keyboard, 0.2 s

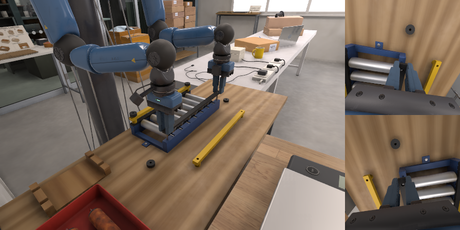R -33 342 486, 0 100 0, -78 0 63, 17. L 185 342 759, 0 100 0, 78 0 -62, 17. Base. Camera 435, -2 52 85, 100 4 0

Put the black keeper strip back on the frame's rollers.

R> a2 w1 x8 L> a2 w2 x8
